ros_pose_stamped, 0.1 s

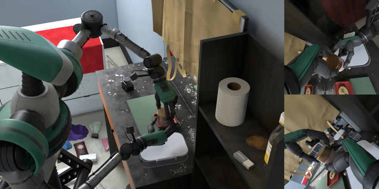R 450 249 137, 17 99 1, 99 -17 0, 53, tips 16 13 124, 24 80 125, 7 80 125, -10 43 56, -22 42 51. L 451 257 176, 0 1 -100, -62 79 1, 52, tips 17 -14 124, 24 -80 125, 6 -80 125, -10 -40 63, -21 -39 56. Camera 560 -886 1181, -13 77 -62, 99 14 -4
right_pose: {position: {x: 0.4502, y: 0.2489, z: 0.1369}, orientation: {x: -0.537, y: -0.454, z: -0.544, w: 0.458}}
right_gripper: {position: 0.0528}
right_thumb: {thumb_x: 0.0158, thumb_y: 0.0126, thumb_z: 0.1243}
right_index: {index_x: 0.0238, index_y: 0.0804, index_z: 0.1255}
right_middle: {middle_x: 0.0067, middle_y: 0.0803, middle_z: 0.1253}
right_ring: {ring_x: -0.0102, ring_y: 0.0431, ring_z: 0.0559}
right_little: {little_x: -0.0218, little_y: 0.0416, little_z: 0.0509}
left_pose: {position: {x: 0.4511, y: 0.2567, z: 0.1757}, orientation: {x: -0.327, y: 0.945, z: 0.007, w: 0.001}}
left_gripper: {position: 0.0518}
left_thumb: {thumb_x: 0.0166, thumb_y: -0.0135, thumb_z: 0.1244}
left_index: {index_x: 0.0239, index_y: -0.0802, index_z: 0.1254}
left_middle: {middle_x: 0.0061, middle_y: -0.0805, middle_z: 0.1250}
left_ring: {ring_x: -0.0097, ring_y: -0.0403, ring_z: 0.0628}
left_little: {little_x: -0.0209, little_y: -0.0395, little_z: 0.0564}

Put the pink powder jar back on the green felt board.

right_pose: {position: {x: 0.4505, y: 0.2488, z: 0.1371}, orientation: {x: -0.537, y: -0.455, z: -0.543, w: 0.458}}
right_gripper: {position: 0.0378}
right_thumb: {thumb_x: 0.0200, thumb_y: 0.0536, thumb_z: 0.1122}
right_index: {index_x: 0.0215, index_y: 0.0590, index_z: 0.1210}
right_middle: {middle_x: 0.0059, middle_y: 0.0630, middle_z: 0.1211}
right_ring: {ring_x: -0.0104, ring_y: 0.0434, ring_z: 0.0558}
right_little: {little_x: -0.0214, little_y: 0.0416, little_z: 0.0508}
left_pose: {position: {x: 0.4518, y: 0.2556, z: 0.1754}, orientation: {x: -0.161, y: 0.987, z: 0.004, w: 0.002}}
left_gripper: {position: 0.0371}
left_thumb: {thumb_x: 0.0181, thumb_y: -0.0523, thumb_z: 0.1135}
left_index: {index_x: 0.0223, index_y: -0.0584, index_z: 0.1216}
left_middle: {middle_x: 0.0058, middle_y: -0.0587, middle_z: 0.1192}
left_ring: {ring_x: -0.0097, ring_y: -0.0403, ring_z: 0.0606}
left_little: {little_x: -0.0207, little_y: -0.0400, little_z: 0.0544}
